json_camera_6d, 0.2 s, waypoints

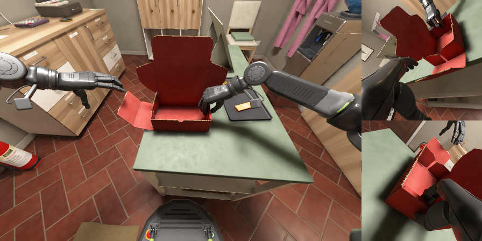R 114 -37 525, -11 54 84, -99 -9 -7, 5, tips 15 33 124, 23 53 125, 6 53 125, -10 43 56, -22 41 51. L -290 -85 466, 20 36 91, -89 45 2, 96, tips 15 27 114, 21 -120 116, 4 -120 116, -12 -121 113, -29 -117 92. Base. Head 0 41. Camera 441, 0 -62 -78
{"right": {"position": [0.114, -0.037, 0.525], "rotation": [-0.037, 0.839, -0.543, -0.993, -0.091, -0.073], "gripper": 0.005, "thumb": [0.015, 0.033, 0.124], "index": [0.023, 0.053, 0.125], "middle": [0.006, 0.053, 0.125], "ring": [-0.010, 0.043, 0.056], "little": [-0.022, 0.041, 0.051]}, "left": {"position": [-0.290, -0.085, 0.466], "rotation": [0.402, 0.818, -0.413, -0.894, 0.448, 0.018], "gripper": 0.096, "thumb": [0.015, 0.027, 0.114], "index": [0.021, -0.120, 0.116], "middle": [0.004, -0.120, 0.116], "ring": [-0.012, -0.121, 0.113], "little": [-0.029, -0.117, 0.092]}, "base": [0.000, 0.000, 0.000], "head": [0.005, 0.716]}

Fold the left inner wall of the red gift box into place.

{"right": {"position": [0.115, -0.033, 0.529], "rotation": [-0.036, 0.837, -0.546, -0.993, -0.091, -0.073], "gripper": 0.000, "thumb": [0.016, 0.045, 0.120], "index": [0.023, 0.046, 0.123], "middle": [0.006, 0.047, 0.121], "ring": [-0.010, 0.042, 0.056], "little": [-0.022, 0.042, 0.051]}, "left": {"position": [-0.314, -0.081, 0.475], "rotation": [0.233, 0.875, -0.425, -0.948, 0.301, 0.100], "gripper": 0.096, "thumb": [0.016, 0.027, 0.114], "index": [0.021, -0.120, 0.116], "middle": [0.004, -0.120, 0.116], "ring": [-0.012, -0.121, 0.112], "little": [-0.029, -0.118, 0.092]}, "base": [0.000, 0.000, 0.000], "head": [0.003, 0.717]}
